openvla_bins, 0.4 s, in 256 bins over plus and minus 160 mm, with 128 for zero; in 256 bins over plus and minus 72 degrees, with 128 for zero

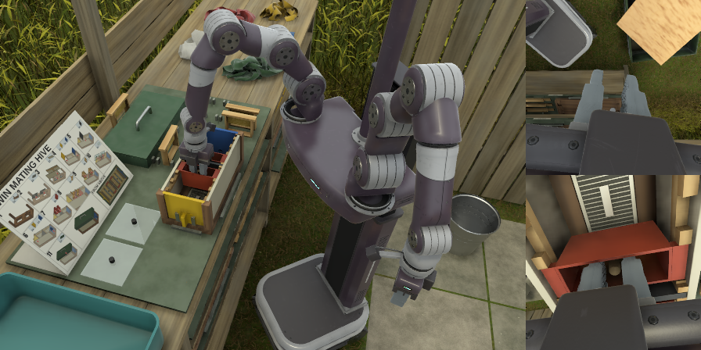R -206 -6 1384, -3 68 73, -96 -22 16, 22. L 310 270 968, -2 69 73, -44 65 -62, 24. Base. Camera 1151, 3 -68 -73

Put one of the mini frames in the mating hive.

128 115 114 128 128 128 59 128 128 128 128 128 128 65 128 128 128
